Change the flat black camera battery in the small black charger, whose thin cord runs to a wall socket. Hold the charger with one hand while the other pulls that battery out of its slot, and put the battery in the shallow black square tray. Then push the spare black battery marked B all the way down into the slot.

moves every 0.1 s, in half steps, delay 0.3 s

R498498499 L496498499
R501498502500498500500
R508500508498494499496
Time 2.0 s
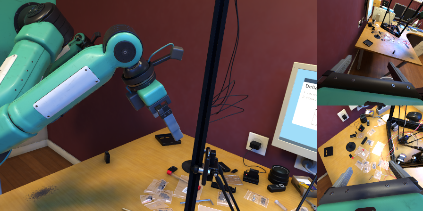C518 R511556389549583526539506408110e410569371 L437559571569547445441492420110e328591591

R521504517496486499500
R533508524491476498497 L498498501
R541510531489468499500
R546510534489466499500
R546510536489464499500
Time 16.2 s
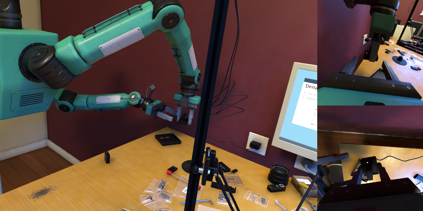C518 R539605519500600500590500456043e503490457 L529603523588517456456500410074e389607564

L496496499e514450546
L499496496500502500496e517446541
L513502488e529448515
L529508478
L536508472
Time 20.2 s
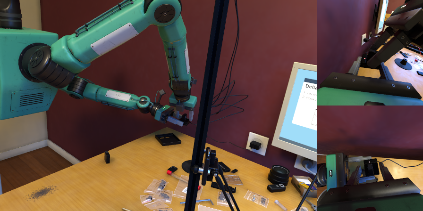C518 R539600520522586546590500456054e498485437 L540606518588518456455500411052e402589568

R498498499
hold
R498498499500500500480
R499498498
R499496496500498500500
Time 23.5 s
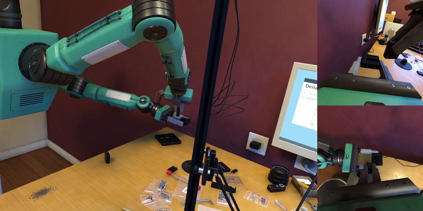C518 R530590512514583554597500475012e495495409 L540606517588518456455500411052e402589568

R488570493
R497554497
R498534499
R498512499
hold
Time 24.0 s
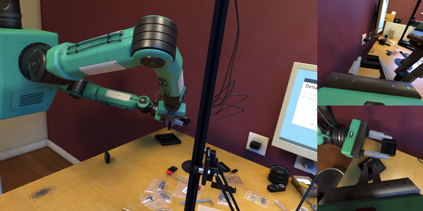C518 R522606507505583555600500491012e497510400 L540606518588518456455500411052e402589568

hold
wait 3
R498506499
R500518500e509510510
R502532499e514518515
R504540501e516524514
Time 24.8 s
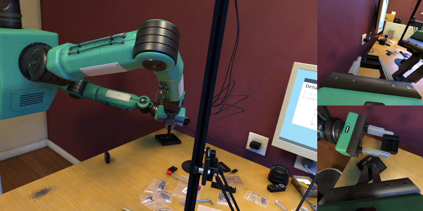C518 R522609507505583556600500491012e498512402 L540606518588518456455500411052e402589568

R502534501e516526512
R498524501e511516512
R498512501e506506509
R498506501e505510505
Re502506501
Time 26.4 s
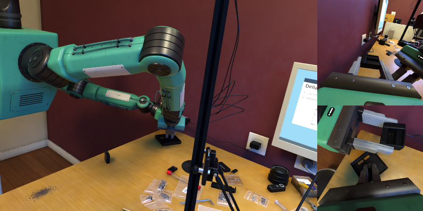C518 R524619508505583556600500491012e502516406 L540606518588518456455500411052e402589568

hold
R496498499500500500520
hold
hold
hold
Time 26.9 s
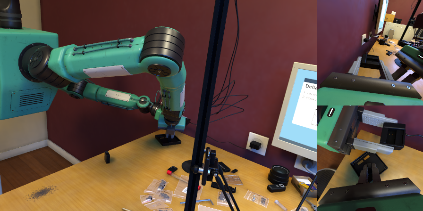C518 R524619508505583556600500491012e502516406 L540606518588518456455500411052e402589568

hold
hold
R497484497
R493470489
R483458475502496499500e475480467
R474452463502492499500e467470461
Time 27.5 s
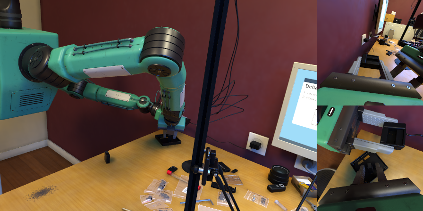C518 R524619508505583556600500491032e502516406 L540606518588518456455500411052e402589568

R458458451502484499500e459472453
R440476437504476501500e455482446
R428492428504472501500e451484445
R425496424506472500500e449486445
R418496424506472500500e441494439
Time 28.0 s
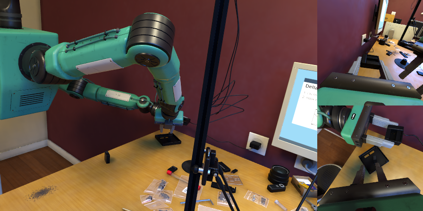C518 R518609498501582557600500499032e495509398 L540606518588518456455500411052e402589568

R415496425506472500500e439496441
R411498426504474501503e437494446
R409500428504478501500e436490452
R405502429505480503500e435488457
R404502432505482503500e437486463
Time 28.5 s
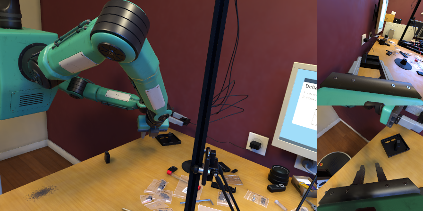C518 R497609478486579560597500523032e479505383 L540606518588518456455500411052e402589568

R407502435503484503500e436486467
R412502440502484501500e439486472
R425504449502486501503
R445502465502490501500
R467502477
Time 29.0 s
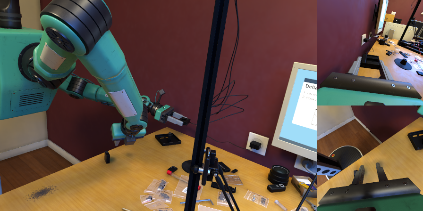C518 R473610461476575561593500537035e461501371 L540606518588518456455500411052e402589568

R485500489
hold
hold
hold
hold
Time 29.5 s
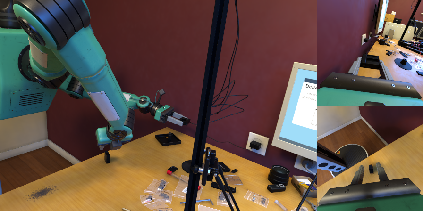C518 R463610455472574561590500543038e452499368 L540606518588518456455500411052e402589568

hold
hold
hold
R500498500
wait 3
R494516502500500500497
R493532504500502500500
R495540505
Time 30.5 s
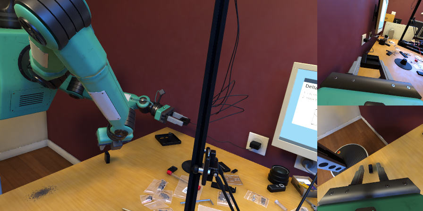C518 R464610455471574560590500543038e452499368 L540606518588518456455500411052e402589568

R495536505500502500500
R495524503
R496510501
hold
hold
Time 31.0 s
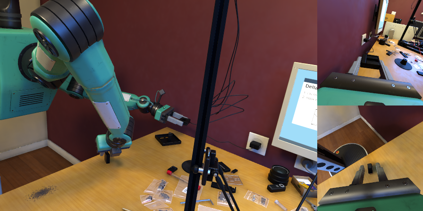C518 R463618456472574561591500542035e459505368 L540606518588518456455500411052e402589568

R498498501500500500465
hold
hold
hold
hold
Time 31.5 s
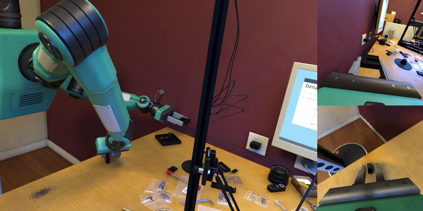C518 R463620456472574561591500542014e460506369 L540606518588518456455500411052e402589568

hold
R499486496
R504470493499502498500
R521452501499506498500
R543440514500510500500
R567444534500516500500
R581456551500522500500
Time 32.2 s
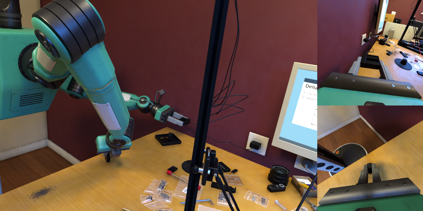C518 R464617455473574561591500541012e457504368 L540606518588518456455500411052e402589568

R586464562502524499500
R589464564502526499500
R585466565500526500500
R585466567500528500500
R586470569502532499500
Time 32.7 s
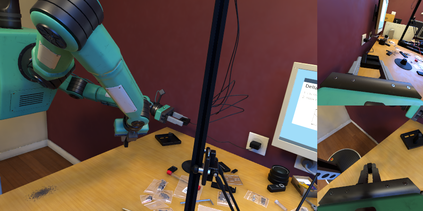C518 R481604465482575564596500527012e459500371 L540606518588518456455500411052e402589568

R586472571501534498500e560482557
R587472573499536498500
R585474573499538498500
R583478572502540499500
R580480568502540499500
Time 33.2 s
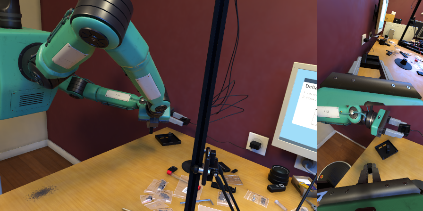C518 R505596482499574567600500502012e473497381 L540606518588518456455500411052e402589568

R574480563499536498500
R564482558499532498500
R546486542499524498500
R529492525499516498500
R513494511502508499500
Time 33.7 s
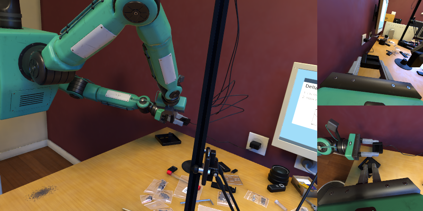C518 R526591501520575563595500469012e486484406 L540606518588518456455500411052e402589568

hold
hold
hold
hold
hold
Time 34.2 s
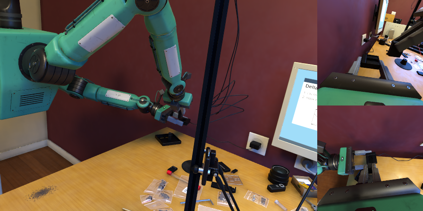C518 R534589508528574561590501457012e489480418 L540606518588518456455500411052e402589568

R503500510
R510502522
R521506542498502499500
R526510553
R522514544
R512518524502500499500
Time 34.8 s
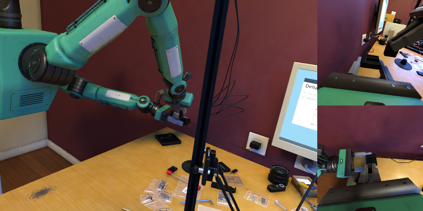C518 R535590511528574561590500457012e490480421 L540606518588518456455500411052e402589568

R504512507
R498506501
hold
hold
hold
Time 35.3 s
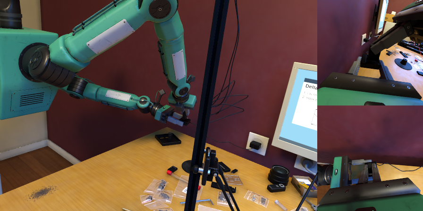C518 R540594519529574560590500457012e496483430 L540606518588518456455500411052e402589568

hold
R498498499
R498502501
R498506501
R498508501
R498508499
R498508499
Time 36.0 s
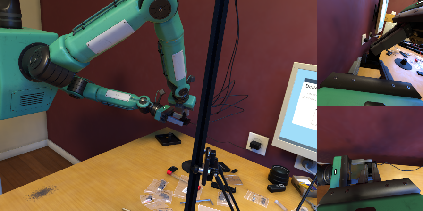C518 R540595519529574560590500457012e496484431 L540606518588518456455500411052e402589568

R498510499
R498496499 L496496499500500500500
hold
hold
hold
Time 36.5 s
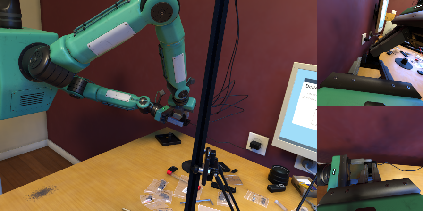C518 R540597519529574561590500457012e497485431 L540607518588519456455500411052e402589568

hold
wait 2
R496496501
R494494502
hold
R494496502
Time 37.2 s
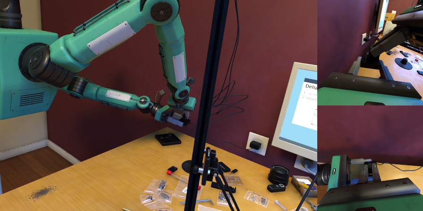C518 R540597519529574560590500457012e497485431 L540607518588518456455500411052e402589568

R496500501
R496504499
R498506499
R498506499
R498504501
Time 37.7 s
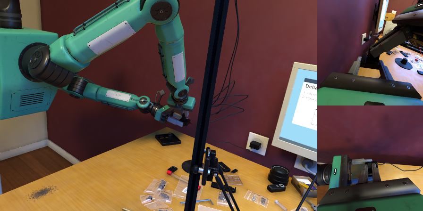C518 R539597520529574560590500457012e497485431 L540607518588519456455500411052e402589568

R498502501
R498502499
hold
hold
R496500499
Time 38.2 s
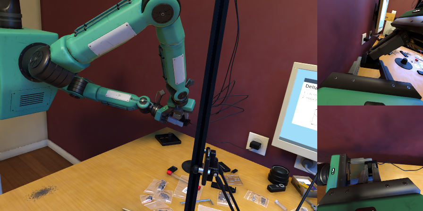C518 R539598520529574560590500457012e498486432 L540607518588519456455500411052e402589568

hold
hold
R498500499498500501540
R498500499498500501540
R498498501500500500534
hold
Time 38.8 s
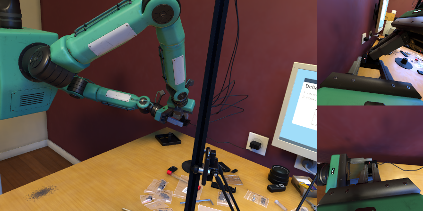C518 R539599519529574561590500457015e498486431 L540607518588519456455500411052e402589568

hold
hold
hold
R496498501496500501500
R496500501492500502500
R498502499485500506500
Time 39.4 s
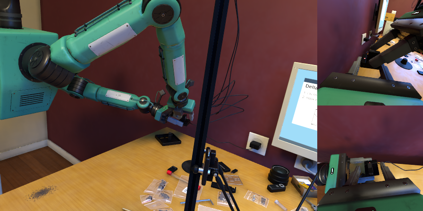C518 R539599519529574560590500457060e498486432 L540607518588518456455500411052e402589568

R499504498478500510500
R498506499471500514500
R496508499467500517500
R496508499467500517500e491488579
R498508499467500515500e504506548
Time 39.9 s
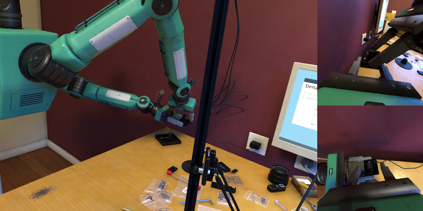C518 R539600519524583550590500457060e497481441 L540607518588519456455500411052e402589568

R499510496467502515500e514520531
R501510496465502515500e518528528
R499510496467500515500e520532530
R497508497469500514500e522534527
R495504497476500512500e520532522
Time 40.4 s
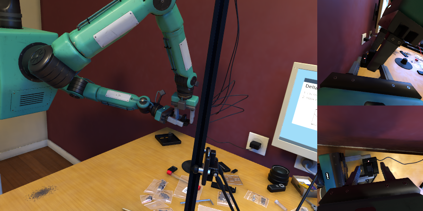C518 R539603519511597523590500456060e495479457 L540607518588519456455500411052e402589568

R496502499484500508500e516526514
R498500499491500504500
hold
hold
R496498501
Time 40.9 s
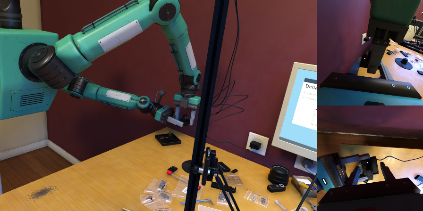C518 R539606519500600501590500456060e499485463 L540607518588519456455500411052e402589568

hold
hold
R498498499500500500460
R498498499500500500460
R498496499500500500460
R498496501500500500490
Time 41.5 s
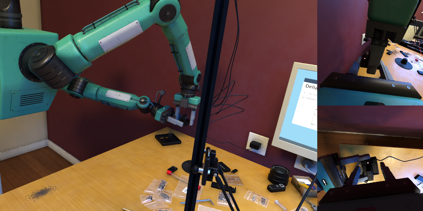C518 R539606519500600500590500456059e500486464 L540607518588519456455500411052e402589568

R496496501500500500490
R498498501500500500490
hold
R498496499
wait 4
L496496499500500500522
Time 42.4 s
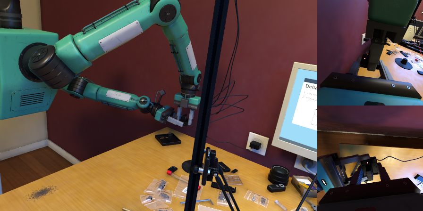C518 R539606519500600500590500456043e500486463 L540607518588519456455500411052e402589568

hold
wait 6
L493494498
hold
hold
hold
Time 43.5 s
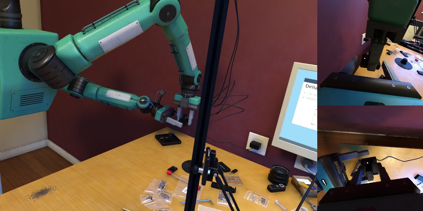C518 R539606519500600500590500456043e500486463 L540607518588519456455500411074e402589568

R510498489e514518482 L486494504
R523498478499498498500e522530459 L475490508
R541498458500490500500e528538439 L457486519e478486557
R554498445500484500500e525538438 L444484523501500502500e461510558
R554498438502476499500 L431478528503500505500e445538549
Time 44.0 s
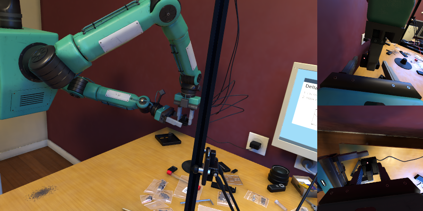C518 R540606518500600500590500456043e500487462 L539606518588519456455500411074e402588570

R548500438499468498500 L425474530504500509500
R542498440499464498500 L422470535508500514500
R537500445500464500500 L424470534508500516500
R535500445500462500500 L428470533509502518500
R534500448500462500500 L433472530509502518500
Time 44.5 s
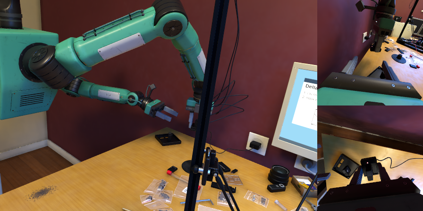C518 R553606504500600500596500472043e505495446 L525603525587523457456500410074e391593583

R534500448499464498500 L446476522508502514500
R533500450499464498500 L462484514506500509500
R533500450500464500500 L479490506503500505500
R533500450500462500500
R535500450500462500500
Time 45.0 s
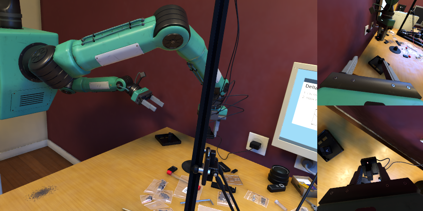C518 R563607490500600500600500506043e507502433 L508596533583539459456500410074e380592596

R533498450501464498500
R532498448499462498500 L498498501
R533498450500462500500
R533500450500462500500
R532500448500464500500
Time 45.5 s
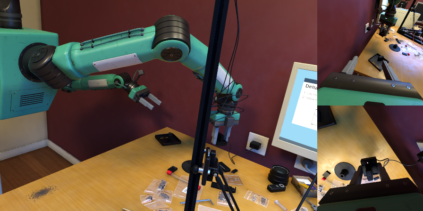C518 R572608477500600500592500538043e508509424 L506595534582542460456500410074e379591597

R532498448499464498500
R534498448499462498500
R534500448500462500500
R535500445500462500500
R535502445499464498500
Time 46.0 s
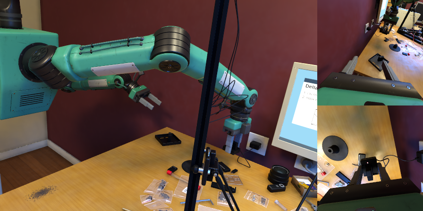C518 R581608464500600500574500567043e508516419 L506595534582542460456500410074e379591597

R534506446499464498500
R529518451500468500500
R523530461500476500500
R514540476499484498500
R507544486499492498500
